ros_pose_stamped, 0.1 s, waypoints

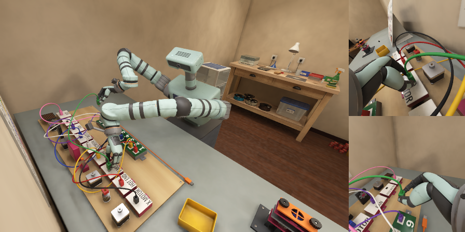R 588 -260 155, 71 1 -71, 1 -100 0, 5, tips 14 27 104, 14 50 106, 6 38 53. L 730 92 59, 37 2 -93, 3 -100 -1, 4, tips 13 -27 104, 13 -50 106, 5 -38 54. Base. Camera 917 521 565, -68 -53 -51, -67 74 12
right_pose: {position: {x: 0.5879, y: -0.2600, z: 0.1548}, orientation: {x: -0.924, y: -0.002, z: -0.381, w: 0.002}}
right_gripper: {position: 0.0046}
right_thumb: {thumb_x: 0.0142, thumb_y: 0.0268, thumb_z: 0.1044}
right_index: {index_x: 0.0144, index_y: 0.0500, index_z: 0.1056}
right_middle: {middle_x: 0.0055, middle_y: 0.0379, middle_z: 0.0526}
left_pose: {position: {x: 0.7301, y: 0.0921, z: 0.0586}, orientation: {x: -0.982, y: -0.013, z: -0.189, w: 0.009}}
left_gripper: {position: 0.0042}
left_thumb: {thumb_x: 0.0135, thumb_y: -0.0269, thumb_z: 0.1042}
left_index: {index_x: 0.0131, index_y: -0.0499, index_z: 0.1059}
left_middle: {middle_x: 0.0055, middle_y: -0.0376, middle_z: 0.0540}
base: {forward: 0.0000, left: 0.0000, turn_left: 0.000}

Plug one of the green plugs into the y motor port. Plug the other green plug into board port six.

right_pose: {position: {x: 0.5878, y: -0.2604, z: 0.1542}, orientation: {x: -0.925, y: -0.004, z: -0.380, w: 0.001}}
right_gripper: {position: 0.0000}
right_thumb: {thumb_x: 0.0159, thumb_y: 0.0414, thumb_z: 0.0997}
right_index: {index_x: 0.0159, index_y: 0.0367, index_z: 0.1005}
right_middle: {middle_x: 0.0055, middle_y: 0.0374, middle_z: 0.0532}
left_pose: {position: {x: 0.7308, y: 0.0905, z: 0.0576}, orientation: {x: -0.982, y: -0.012, z: -0.189, w: 0.010}}
left_gripper: {position: 0.0000}
left_thumb: {thumb_x: 0.0164, thumb_y: -0.0491, thumb_z: 0.0958}
left_index: {index_x: 0.0173, index_y: -0.0274, index_z: 0.0962}
left_middle: {middle_x: 0.0054, middle_y: -0.0377, middle_z: 0.0538}
base: {forward: 0.0002, left: -0.0003, turn_left: 0.000}
